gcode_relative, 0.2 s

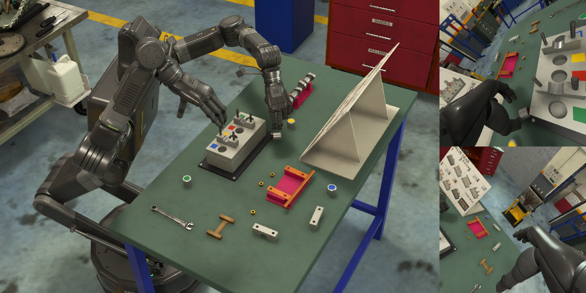R 429 -322 1239, 0 0 -100, 100 0 0, 96, tips 15 -12 123, 21 106 124, 4 106 125, -13 107 122, -28 104 102. L 559 52 934, 3 7 -100, -40 92 5, 39, tips 15 -19 124, 23 -74 125, 7 -74 125, -10 -40 66, -21 -39 60. Camera 797 -1372 2119, -22 71 -67, 97 23 -7

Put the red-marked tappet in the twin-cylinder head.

T2 G91 G1 X5.5 Y3.9 Z-14.6 A-0.3 B0.8 C-3.0 S39.2
